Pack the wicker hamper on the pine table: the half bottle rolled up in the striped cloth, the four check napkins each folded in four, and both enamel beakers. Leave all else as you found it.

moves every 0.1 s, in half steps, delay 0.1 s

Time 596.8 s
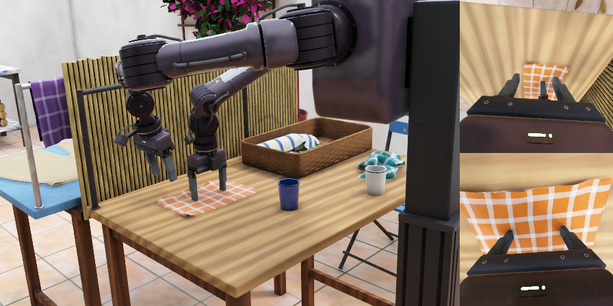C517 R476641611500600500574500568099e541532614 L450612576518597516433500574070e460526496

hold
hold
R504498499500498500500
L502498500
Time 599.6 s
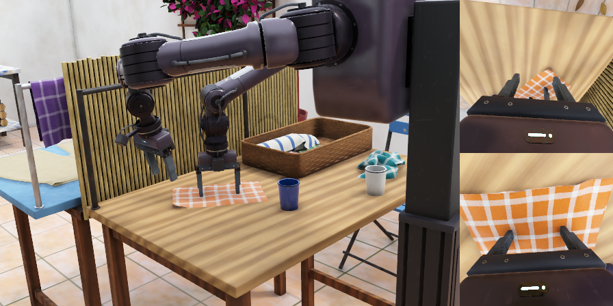C517 R484642615500600500600500507099e549536624 L450612576518597517432500573070e460526496

R520504505498530500500
R518504506498530500500
R518504506500530500500
R517504504500530500500
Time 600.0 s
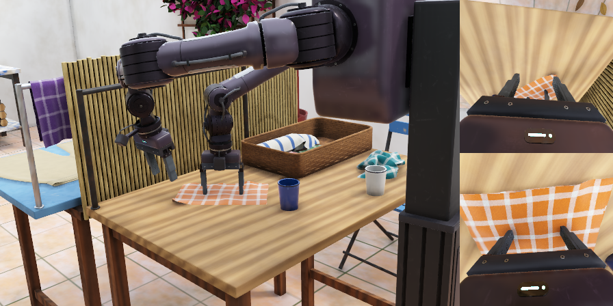C517 R487642616500600500599500485099e552537627 L450612576518597517432500573070e460526496

R517504504500528500500
R518506506500528500500
R517504504500528500500
R517504504500528500500
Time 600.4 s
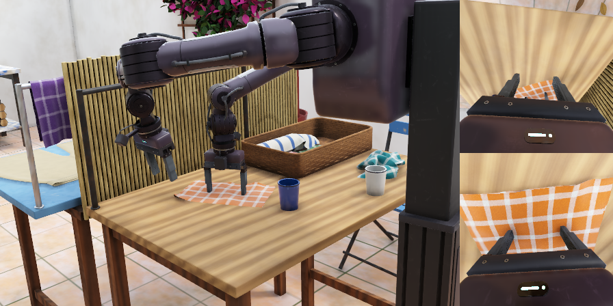C517 R489642617500600500593500464099e554539630 L450612576518597517432500573070e460526496

R516506504500526500500
R516504504500524500500
R517504504500524500500
R516506504500524500500
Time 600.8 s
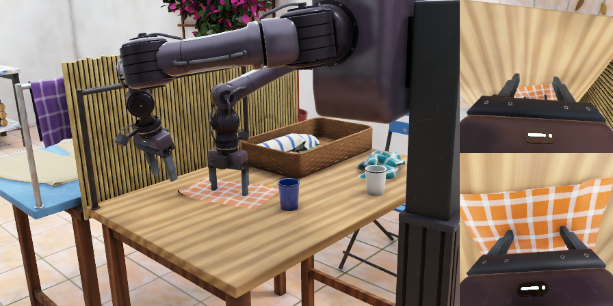C517 R491642618500600500585500447099e557540632 L450612576518597517432500573070e460526496

R516506504500522500500
R515504502500520500500
R513506503500518500500
R511506503500516500500
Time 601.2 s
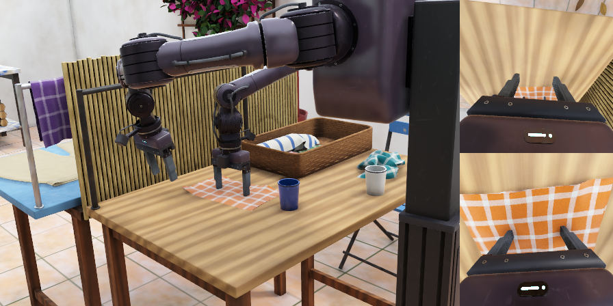C517 R494642619500600500575500434099e559541633 L450612576518597517432500573070e460526496

R511504501500514500500
hold
hold
hold
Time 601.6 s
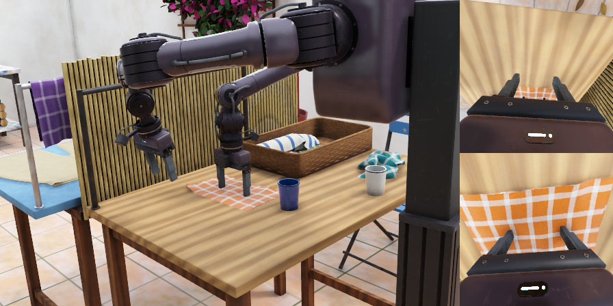C517 R495642619500600500568500427099e561542634 L450612576518597516432500573070e460526496

R506500500500500500495
R506492500500498500490
R506480500500496500490
R504472501500494500490
R504470501500494500486
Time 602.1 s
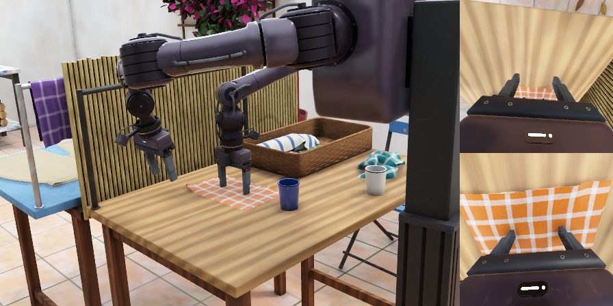C517 R495640619500600500570500428089e561541635 L450612576518597516432500573070e460526496

R504470501500496500481
R504476501500496500500
R502484500
R502490500
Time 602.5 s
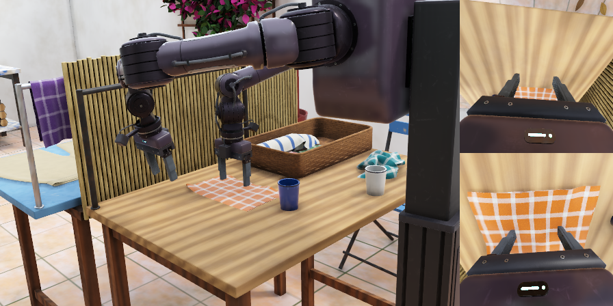C517 R495634620500600500572500431081e562538637 L450612576518597516432500573070e460526496

hold
hold
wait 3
B500500495
B500500481
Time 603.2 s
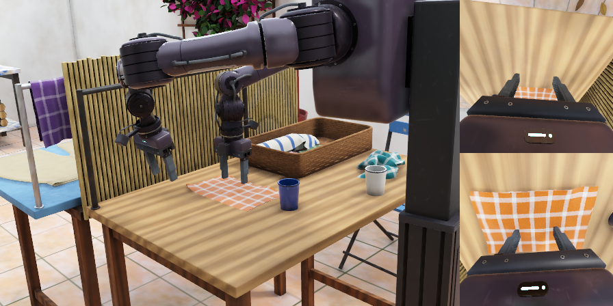C517 R495633620500600500573500431070e562538637 L450612576518597516432500573070e460526496

B500500464
B500500456
B500500461
B500500476
